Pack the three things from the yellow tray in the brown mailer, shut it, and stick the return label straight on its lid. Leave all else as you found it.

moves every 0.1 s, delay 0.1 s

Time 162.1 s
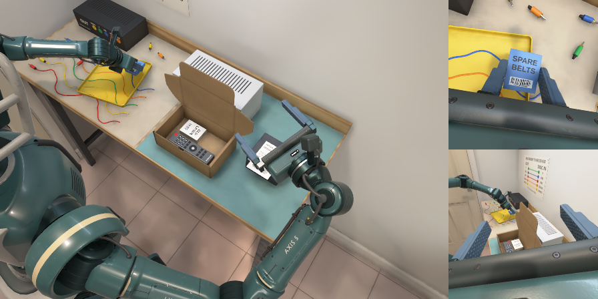C558 R522646361447507585580472553110e510692276 L422734486528581552588500453049e334679446

L519481451505502497500e514497504
L520481451505502497500e520497505
L520482452504502498500e528502504
L523484451504502499500e536504504
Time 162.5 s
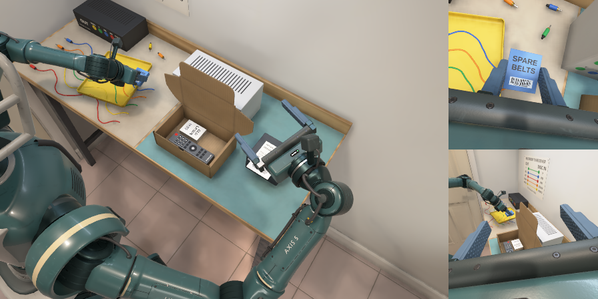C558 R522646361447507585580472553110e510692276 L431725465533575557587500451049e340678448

L525486452503502499500
L529489453
L532492455500502500500
L535495456e557501492
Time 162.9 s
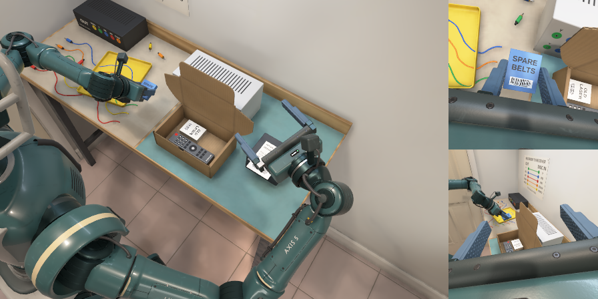C558 R522646361447507585580472553110e510691276 L442719444536572559586500448049e357680449

L536498458499502501500e557490489
L539501460497502502500e556481486
L542504461496502503500e554484481
L543507464495502503500e549496476
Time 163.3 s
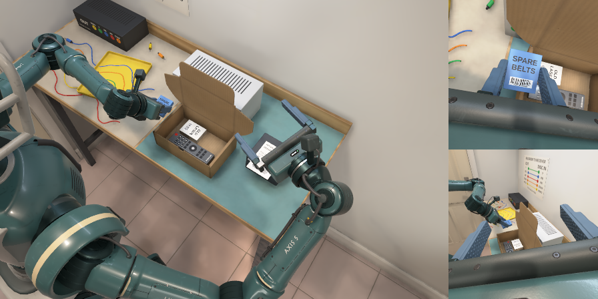C558 R522646361447507585580472553110e510692276 L458718426536574557584500446049e382677444

L544509465494502503500e545502473
L545510466494502503500
L544510468494502503500
L537509473495502503500
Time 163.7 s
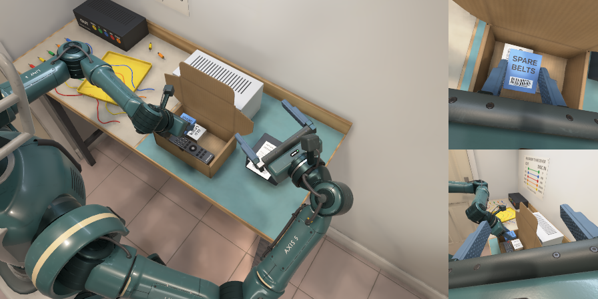C558 R522646361447507585580472553110e510691276 L476721411533580550583500444049e402676433

L526506481496502502500
L514503490
hold
hold
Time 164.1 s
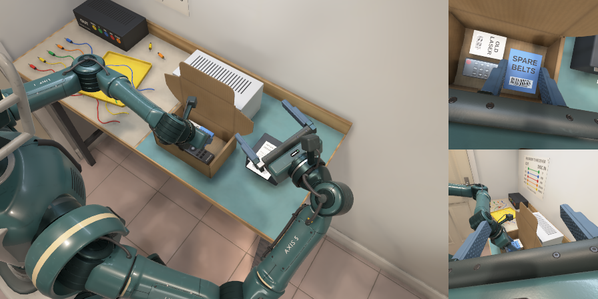C558 R522646361447507585580472553110e510691276 L488724402531584545582500443049e412678423

hold
hold
L504509505
L508519511
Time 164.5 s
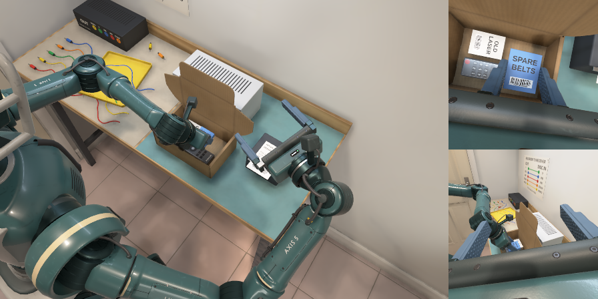C558 R522646361447507585580472553110e510691276 L488724402532584545582500442049e412678423

L513531517
L515537520
L512535517
L508529512
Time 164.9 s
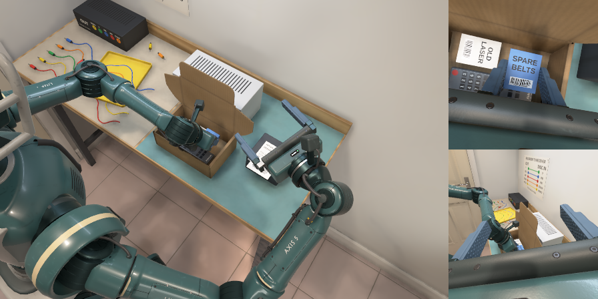C558 R522646361447507585580472553110e510691276 L493736409531584545582500443049e412683422

L505524506499500500500
L502520502
L501513500
L500506500500500500510
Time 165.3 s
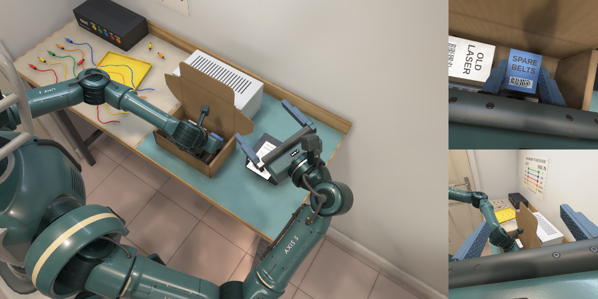C558 R522646361447507585580472553110e510691276 L495747412531584544582500443049e412688420

hold
hold
hold
hold
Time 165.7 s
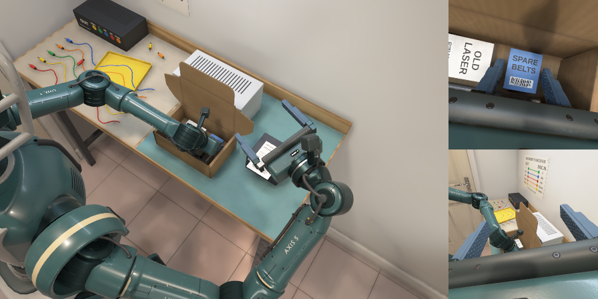C558 R522646361447507585580472553110e510691276 L495749412531584544582500443059e412689420

hold
R500505505497500498460 L497488497
R499511510493499495460 L494476492
R499517515489499492460 L491462488
R499522519485499490460 L488454486500502501473
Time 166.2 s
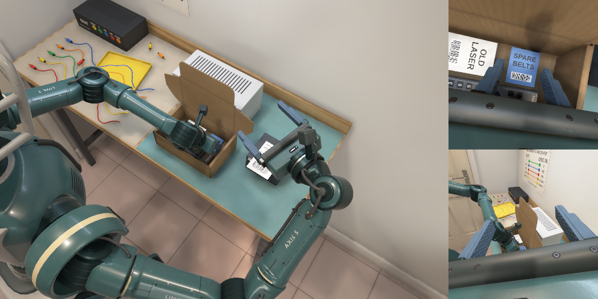C558 R522649364447515583579472555091e511690277 L494742410531584544582500443059e411687421

R499524520484498489460 L485455492500507502500
R499524520484498489460 L483462499500512504500
R500524521484499489463 L483471507499515506500
R500524520484499489500 L484478511499517507500
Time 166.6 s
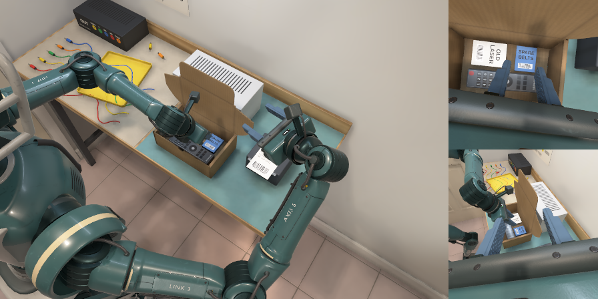C558 R522659373449542576573474563055e514685285 L488724407534585540574502433034e408678427

R500524520484498489500 L484482513499518507500
R500524519484498489500 L484483512499518507500
R500524519484499489500 L484482512499519507500
R500523518485499489500 L484482512499518507500
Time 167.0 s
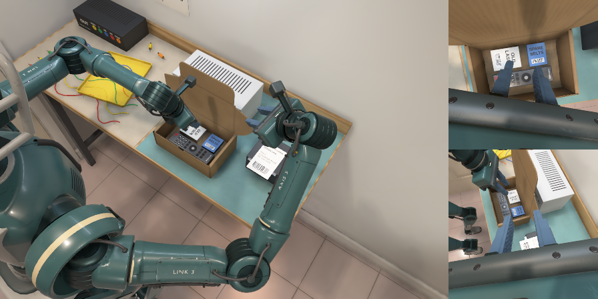C558 R522669381456566562567478571032e515680295 L481716413534589530553508416032e400672435

R501522519484499489500 L484482513499518507500
R501522519484499489500 L484483513499518507500
R501522519484499489500 L484483514499519507500
R501522518485498489500e497482526 L485485515499518507500
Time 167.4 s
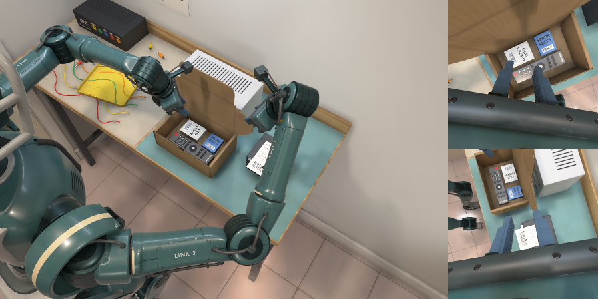C558 R522679389468584543563485576032e515675307 L474708418532593519528510405032e391668440

R501522518485498489500e496479526 L486486516499518506500
R502521518484499489500e493481528 L487487517498518506500
R501520518484499489500e490484532 L488488519499519507500e492495503
R502520517485498489500 L489490519499519507500e492494503
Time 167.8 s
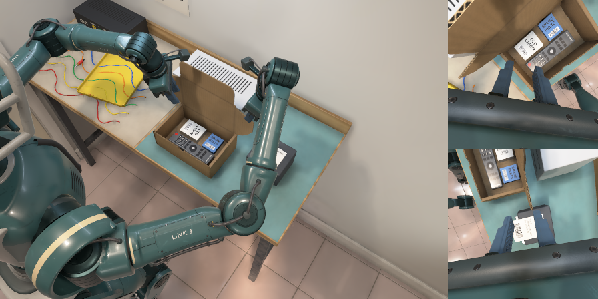C558 R523688397481596522560494580032e513667318 L468702425527596509501509400032e384665444

R502517514488498491500 L489491520499519507500e491494503
R501511510491499494500 L490492522499518506500e494493502
R500506505495500496500 L491494523499518507500
L492494525499518507500
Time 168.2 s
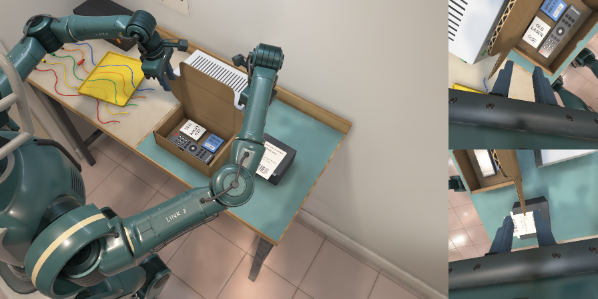C558 R524694402492600505558501582032e508664331 L463698434520598501473507404032e381662445

L493496525499518506500
L494497525499518506500
L495498522500515505500
L496499516500511504500
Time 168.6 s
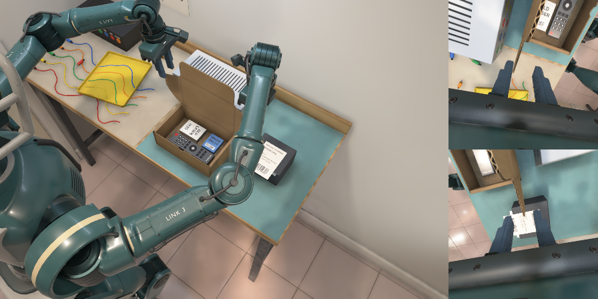C558 R523695402493600505558500582032e507663332 L460697445510599496449502414032e382660444

L498499508500506502500
L499499503
hold
L500500500
R500501500 L500502500
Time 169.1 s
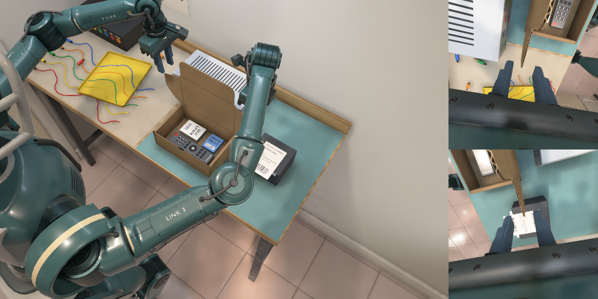C558 R523695402493600505558500582032e507663331 L459697448507600495442500418032e383660444

R499509500500500501500 L500509500500500501500
R498518500499499501500 L501518500499499501500
R498525501 L502524499
R498527501499500500477 L501526499499500500477
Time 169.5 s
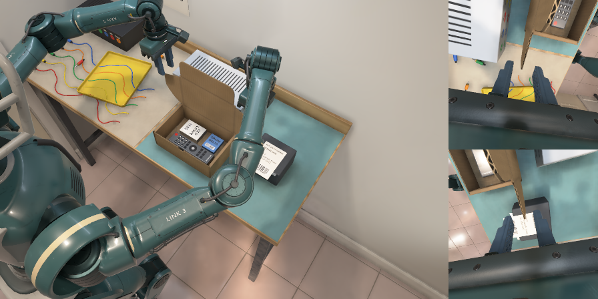C558 R523698402492600504557501582032e507665331 L459700448506600495443499418032e383661444

R498525500 L501525499
R498520500 L501521499
R499512501 L501512499
hold
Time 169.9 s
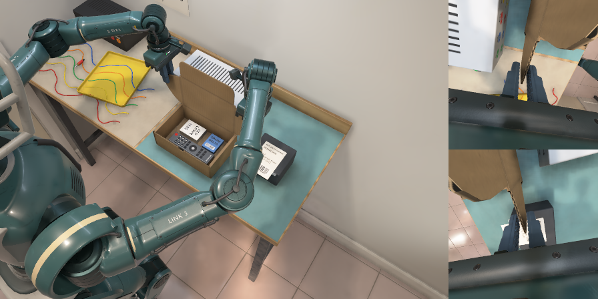C558 R522709403492600503557502582010e508670330 L460711447506600494443499418009e383666444

hold
hold
R499500498500503500497 L499500499500496500497
R497499497500508500500 L498500497500491500500
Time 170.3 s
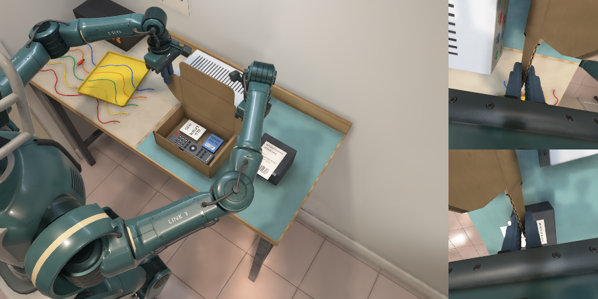C558 R522710403492600503558502582007e508671330 L460712447506600494443499418007e383667444

R496500495500513500500 L497500495500486500500
R495500495500517500500 L496500493500483500500
R494500494500519500497 L496500492501482500500
R493499494501519500500 L497500492500481500500
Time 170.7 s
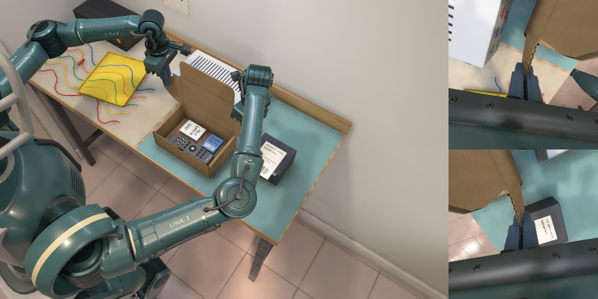C558 R520710401494600505573501568002e509672327 L459711445508600496462499408003e381667445

R493499495501519500500 L498500492500481500500
R493499496500519500505 L498500492500481500500
R493500497500519500500 L498500492500481500500
R492500497500519500500 L499500492500481500500
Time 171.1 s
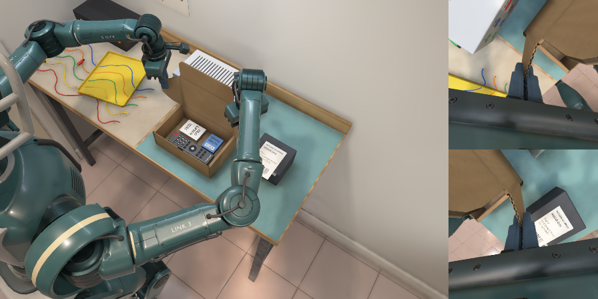C558 R517710399496600507589501546002e511674323 L458711442509600498488499401003e379667446

R492500497501519500500 L500500491501481500500
R492500497501519500500 L501500491501481500500
R491500498501519500500 L501501491501481500500
R491500498502519499500 L501501491501481499500
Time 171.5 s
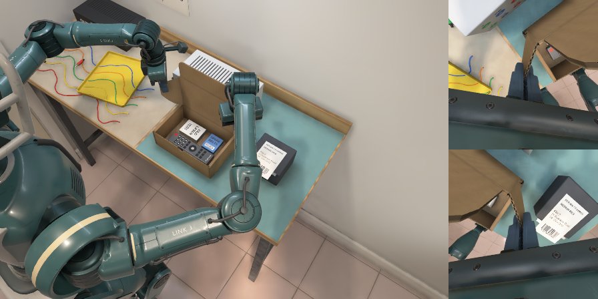C558 R514710397498600509598500520002e511675321 L458711438509600502516500401003e379667446

R491500498503519499500 L501501491502481498500
R490500498503519499500 L501502490502481498500
R490501499503518499500 L501502490502482498500
R491502499504518499500 L502503491502482498500
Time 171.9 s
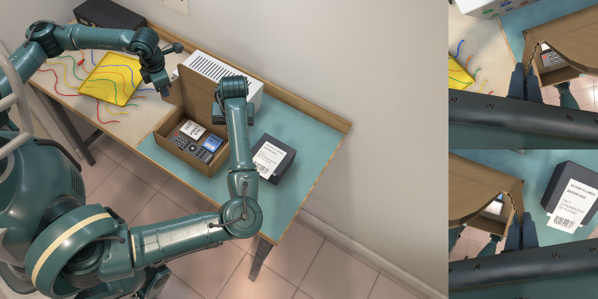C558 R510710396503599512600498492002e512676318 L458712434511599507543502410003e380667445

R491502499504518499500 L502503491503482497500
R490502499505518499500 L502503491503482496500
R490502499506518499500 L502504491503482495500
R490503500507517498500 L503504491504482495500
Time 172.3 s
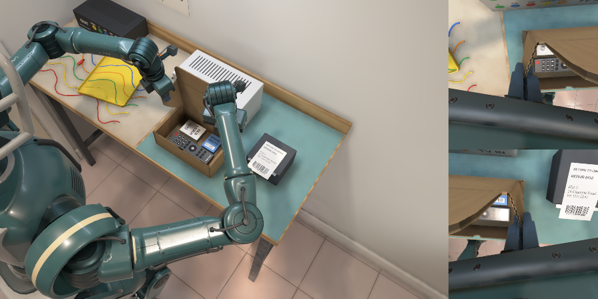C558 R506711396509598517594497466002e512678316 L459713430513598514565502424003e381668445

R491504500508517498500 L502505491505483494500
R490505499510516497500 L501506490506485492500
R491507496511512495500 L500509491509488491500
R492509495513509494500 L498511491511491490500
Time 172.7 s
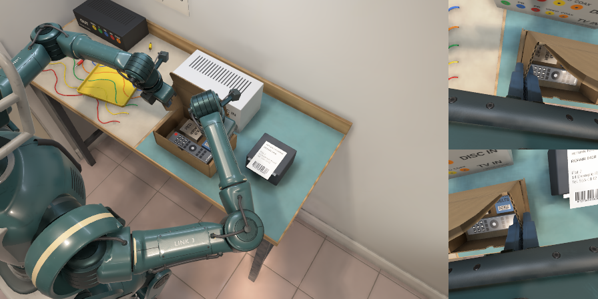C558 R502713396519595527583499444002e513682313 L460715426519595526581500441003e383669444

R493511493514504492500 L496513491513495489500
R494512492515501490500 L494514493515499490500
R496513492514498489500 L494515494516501491500
R497513493513497489500 L494515495515502492500
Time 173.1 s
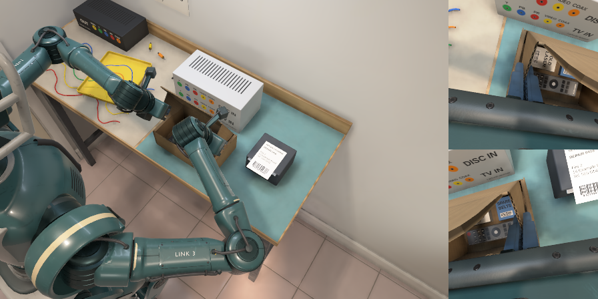C558 R499718393532583545580501440002e513687303 L459720422531583545584498446003e383671444

R497510494510497491500 L495512497512503493500
R498507496507498494500 L496509498509502496500
R499504498504499497500 L498506499505501498500
R500501499501499499500
